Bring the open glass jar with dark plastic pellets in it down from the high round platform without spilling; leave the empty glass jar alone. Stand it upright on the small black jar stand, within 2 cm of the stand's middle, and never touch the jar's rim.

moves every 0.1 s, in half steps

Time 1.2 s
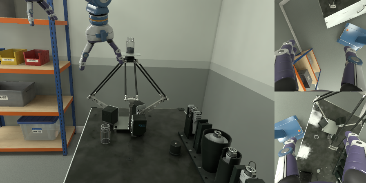C520 R468535421499595532588486546126t500425646i512574647m488574647e414463337 L382500498529595511468520408126t500575645i512426647m488426647e312461425

R498500497t500501500i500499500m500499500 L498500497
R502492503503504501500t500512500i500488500m500488500
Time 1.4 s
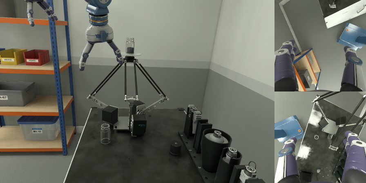C520 R469535421499595532588486546126t500426646i512573647m488573647e414463337 L382500498529595511468520408126t500575645i512426647m488426647e312461425

R506484515504510502500
R513476530505516504500t500511499i500489499m500489499
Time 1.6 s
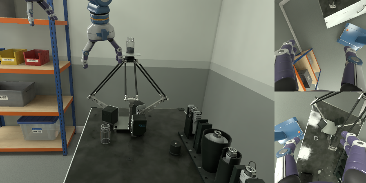C520 R470533424499594533590486541110t500436646i512563647m488563647e414463338 L382500498529595511468520408126t500575645i512426647m488426647e312461425

R518466545508524505500t500507499i500490499m500490499 L496500498
R522458557510530506500t500506500i500489500m500489500
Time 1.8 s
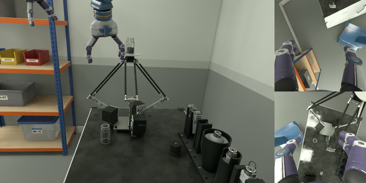C520 R472529429500593536594487532101t500440645i512558646m488558646e415463343 L382500498529595511468520408126t500575645i512426647m488426647e312461425

R526454564513534506500t500506500i500488500m500488500
R528452567513536506500t500506500i500495500m500495500
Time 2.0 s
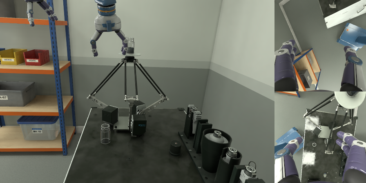C520 R476524437503592540597489519090t500443646i512551647m488551647e416464348 L382500498529595511468520408126t500575645i512426647m488426647e312461425

R528452567513536506500t500507500i500495500m500495500
R525452566516534507500t500506500i500499500m500499500
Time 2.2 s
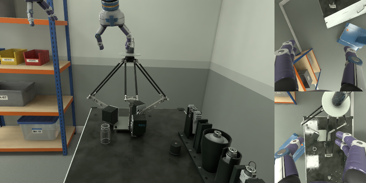C520 R479519444506590543599490506085t500447646i512549647m488549647e417466354 L382500498529595511468520408126t500575645i512426647m488426647e312461425

R525452566516534507500t500506501i500491500m500491500
R524454565515536505500t500502500i500499500m500499500
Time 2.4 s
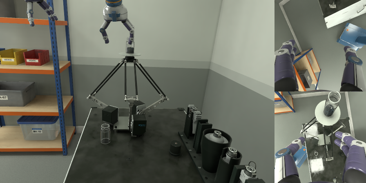C520 R482514452509588546600493493079t500450646i512546647m488546647e419469359 L382500498529595511468520408126t500575645i512426647m488426647e312461425

R523456563515534505500i500498500m500498500
R518462554515530505500t500501499i500503500m500503500
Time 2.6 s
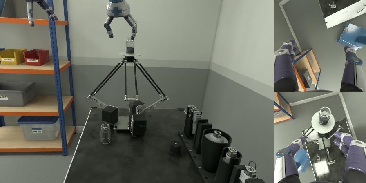C520 R485509459513586549598496481079t500450646i512546647m488546647e421472365 L382500498529595511468520408126t500575645i512426647m488426647e312461425

R514470543512526505500
R507480528508520502500t500501500
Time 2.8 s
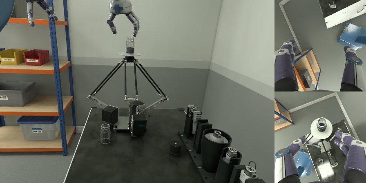C520 R487507464516585550596499472079t500451645i512547647m488547647e423475370 L382500498529595511468520408126t500575645i512426647m488426647e312461425

R502488515505514501500
R497494507505508501500
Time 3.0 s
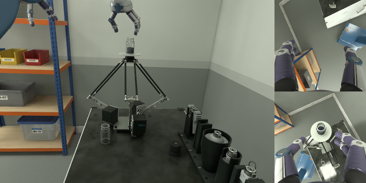C520 R488505467518584551595500467079t500451646i512547647m488547647e424478373 L382500498529595511468520408126t500575645i512426647m488426647e312461425

R495500499504504500500
R494502494
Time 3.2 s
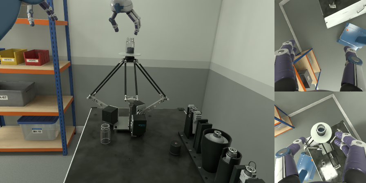C520 R488505467518584552594500466079t500451646i512547647m488547647e424478374 L382500498529595511468520408126t500575645i512426647m488426647e312461425

hold
hold
hold
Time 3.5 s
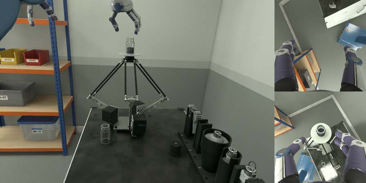C520 R488504468519583552594500466079t500451646i512547647m488547647e424479374 L382500498529595511468520408126t500575645i512426647m488426647e312461425

hold
R491506489
R490504487
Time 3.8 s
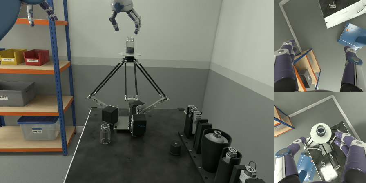C520 R489504468519583552594500466079t500451646i512547647m488547647e424479374 L382500498529595511468520408126t500575645i512426647m488426647e312461425

hold
hold
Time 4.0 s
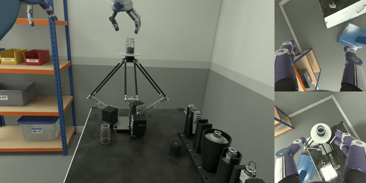C520 R488504467519583552594500466079t500451646i512547647m488547647e424478374 L382500498529595511468520408126t500575645i512426647m488426647e312461425

R489512490t500501500i500499500m500499500
R494522494t500506500i500495500m500495500
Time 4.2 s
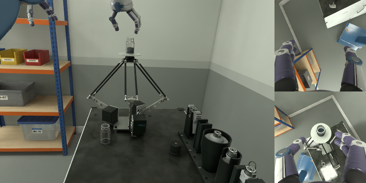C520 R488504467519583552594500466079t500451646i512547647m488547647e424478374 L382500498529595511468520408126t500575645i512426647m488426647e312461425

R498536501499502503500t500509500i500493500m500493500
R503558512t500504500i500496500m500496500
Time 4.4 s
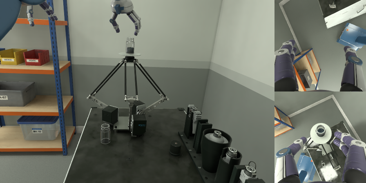C520 R489507468519583552594500466071t500456646i512544647m488544647e425479374 L382500498529595511468520408126t500575645i512426647m488426647e312461425

R503574521t500504500i500495500m500495500
R502570520t500504500i500495500m500495500
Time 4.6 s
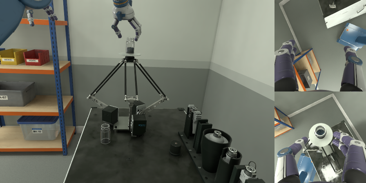C520 R490514472518584552594501466067t500458646i512542647m488542647e426481377 L382500498529595511468520408126t500575645i512426647m488426647e312461425

R499558514
R496544505t500514498i500490499m500490499
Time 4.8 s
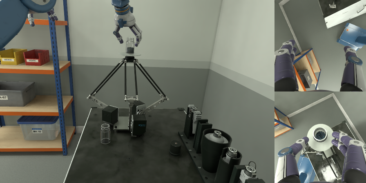C520 R492520475518584552594501466061t500461646i512539647m488539647e427483378 L382500498529595511468520408126t500575645i512426647m488426647e312461425

R493534500t500501500i500499500m500499500
R492526495t500499500
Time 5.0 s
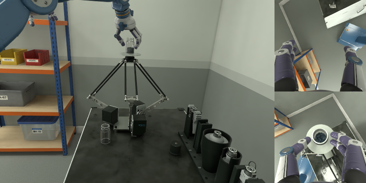C520 R492522476519583552594501466050t500467645i512534646m488534646e427484379 L382500498529595511468520408126t500575645i512426647m488426647e312461425

R490522492
R491518489i500501500m500501500
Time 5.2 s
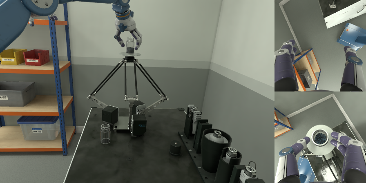C520 R492523476519583552594500466057t500463645i512537647m488537647e427485380 L382500498529595511468520408126t500575645i512426647m488426647e312461425

hold
hold
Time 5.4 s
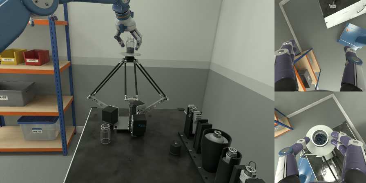C520 R492523477519583552594500466058t500462645i512537647m488537647e427485380 L382500498529595511468520408126t500575645i512426647m488426647e312461425

hold
Rt500512500i500488500m500488500
hold
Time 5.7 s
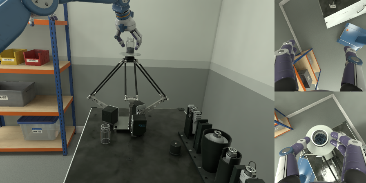C520 R492523477519583553594500466049t500467646i512533647m488533647e427485380 L382500498529595511468520408126t500575645i512426647m488426647e312461425

Rt500512500i500488500m500488500
Rt500505500i500496500m500496500
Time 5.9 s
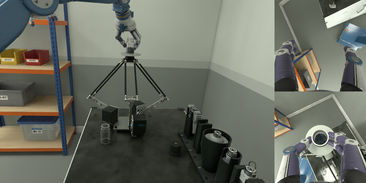C520 R492523477519583553594500466036t500473646i512526647m488526647e427485380 L382500498529595511468520408126t500575645i512426647m488426647e312461425

Rt500505499i500496499m500496499
Rt500511497i500493498m500492498
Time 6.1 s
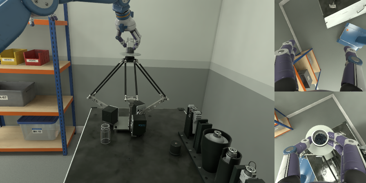C520 R492523477519583553594500466035t500474646i512526647m488526647e427485380 L382500498529595511468520408126t500575645i512426647m488426647e312461425

Rt500516494i500488496m500488496
hold
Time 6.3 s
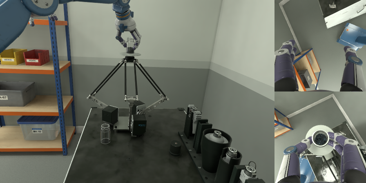C520 R492523477519583553594500466032t500476645i512525646m488525646e427485380 L382500498529595511468520408126t500575645i512426647m488426647e312461425

R489510486t500516495i500487497m500487497
R490498483m500487497
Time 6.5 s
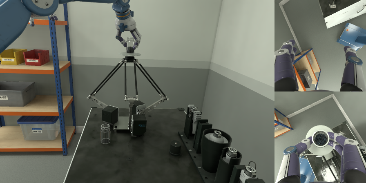C520 R493522477519583553594500466032t500476645i512525646m488525646e427485380 L382500498529595511468520408126t500575645i512426647m488426647e312461425

R500488472497502502500
R512484458497504502500t500516495
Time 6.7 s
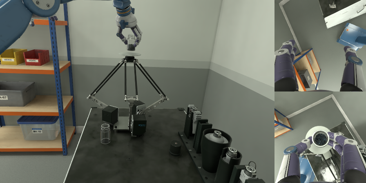C520 R494518475520583552594500465032t500476645i512524646m488525646e428485380 L382500498529595511468520408126t500575645i512426647m488426647e312461425

R529492439498508504500
R544508418499514503500
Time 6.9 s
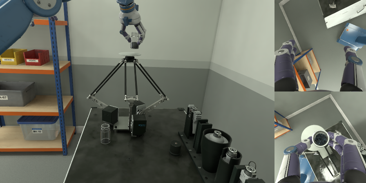C520 R499516469521583552592501461032t500476645i512525646m488525647e430485377 L382500498529595511468520408126t500575645i512426647m488426647e312461425

R550520408500518500500
R547526407500520500500
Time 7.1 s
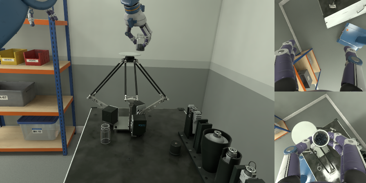C520 R505518460525583551589501455032t500476645i512525647m488525647e431481371 L382500498529595511468520408126t500575645i512426647m488426647e312461425

R544536409498522501500
R543544412498524501500
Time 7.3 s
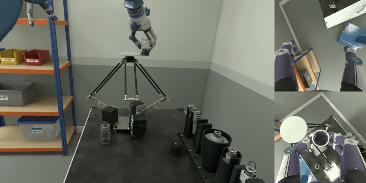C520 R510522451528583548586501448032t500476645i512525647m488525647e432478364 L382500498529595511468520408126t500575645i512426647m488426647e312461425

R542546414498526501500
R538548415497528499500
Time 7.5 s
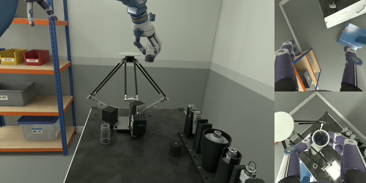C520 R515528443532583545580502441032t500476645i512525647m488525647e433476358 L382500498529595511468520408126t500575645i512426647m488426647e312461425

R537552413499530498500
R534554417500530500500
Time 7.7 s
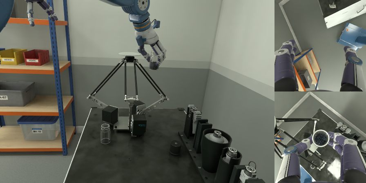C520 R519534434537583542574502432032t500476645i512525647m488525647e435475352 L382500498529595511468520408126t500575645i512426647m488426647e312461425

R534558420498530501500
R533562422497532499500
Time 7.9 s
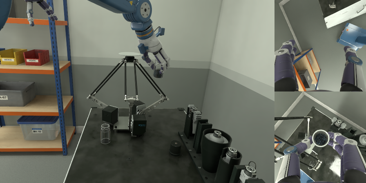C520 R523540426540583538566502425032t500476645i512525647m488525647e437475346 L382500498529595511468520408126t500575645i512426647m488426647e312461425

R531568423497532499500
R530570424498530501500
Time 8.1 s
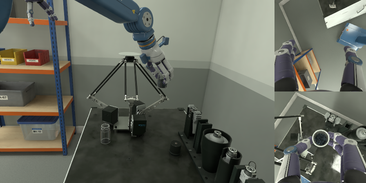C520 R527548419544584533558502419032t500476645i512525647m488525647e440476342 L382500498529595511468520408126t500575645i512426647m488426647e312461425

R529574427497528502500
R528578430496528500500
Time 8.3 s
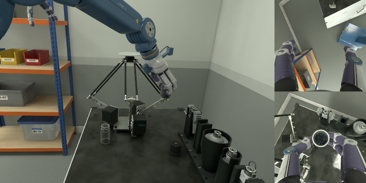C520 R530556412546584528550502413032t500476645i512525647m488525647e444479338 L382500498529595511468520408126t500575645i512426647m488426647e312461425

R527582435497528499500
R525588441497526499500
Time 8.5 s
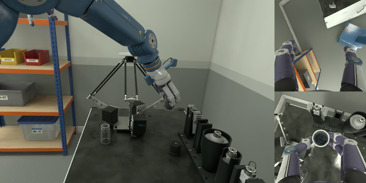C520 R533565406548584524542502409032t500476645i512525647m488525647e447482336 L382500498529595511468520408126t500575645i512426647m488426647e312461425

R526590450497522499500
R526592457498520501500
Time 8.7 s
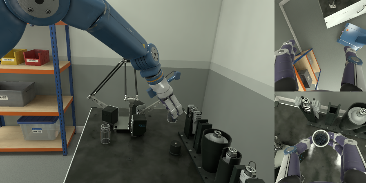C520 R537575402550585520535501407032t500476645i512525647m488525647e451487335 L382500498529595511468520408126t500575645i512426647m488426647e312461425

R520582467498516501500
R514568476497510499500
